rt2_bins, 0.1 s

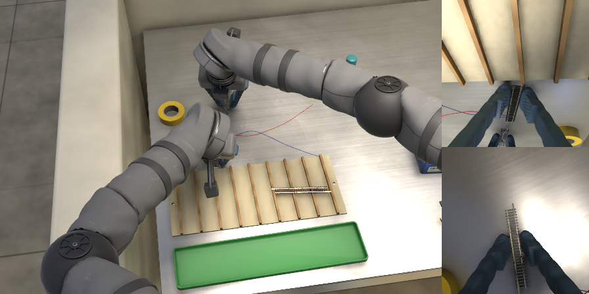R 773 -108 22, 29 -24 -93, -62 -78 0, 14. L 642 2 19, 34 -27 -90, 63 78 0, 14. Camera 38 333 956, 53 -30 -79, -52 -85 -2

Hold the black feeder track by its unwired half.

0 128 128 128 128 128 128 240 128 128 128 128 128 128 240
